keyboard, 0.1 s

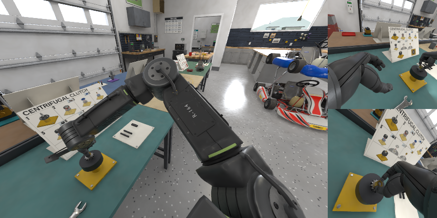R -322 412 287, 1 100 -1, -66 1 75, 5, tips 14 27 104, 13 52 105, 5 38 53, -8 35 48, -18 35 43. L -423 337 44, 41 67 62, 83 0 -55, 46, tips 13 -10 105, 20 -68 105, 5 -69 106, -8 -33 55, -18 -33 50. Base. Camera 540, 0 54 84, 100 0 0

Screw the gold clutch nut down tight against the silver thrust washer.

R> e11 x5 thumb 0 2 -1 ring -1 1 -1 L> x1
